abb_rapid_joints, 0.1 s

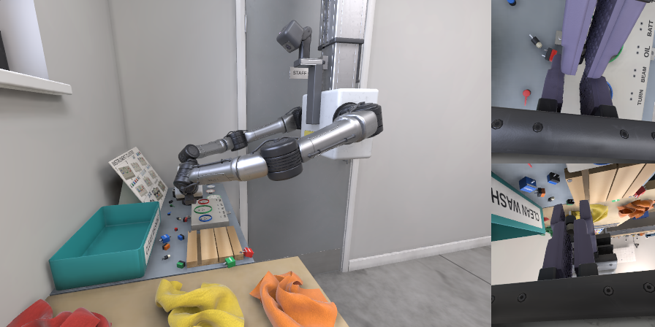R joints 70 15 -76 60 105 -59 -57, 646 21 990, 0 70 -72, -100 0 0, 7. L joints 76 22 -94 61 126 -52 -70, 647 47 962, -1 -70 -71, -100 0 1, 20. Torso joints 402. Base. Camera 612 906 1292, -21 -95 -22, -98 22 -1
T_ROB_R: MoveAbsJ [69.9,14.9,-76.3,60.2,105.2,-59.1,-57.3], vmax, fine, tool0;
T_ROB_R: g_MoveTo 6.9;
T_ROB_L: MoveAbsJ [75.5,22.2,-93.5,60.8,125.8,-52.5,-70.1], vmax, fine, tool0;
T_ROB_L: g_MoveTo 19.7;
Set_torso [402.3];
Set_base [0.0,0.0,0.0];

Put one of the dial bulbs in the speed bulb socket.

T_ROB_R: MoveAbsJ [72.3,14.9,-81.2,61.9,100.5,-61.1,-52.2], vmax, fine, tool0;
T_ROB_R: g_MoveTo 0.1;
T_ROB_L: MoveAbsJ [76.7,23.9,-95.0,61.5,126.5,-52.8,-71.6], vmax, fine, tool0;
Set_base [0.0,-0.1,0.0];
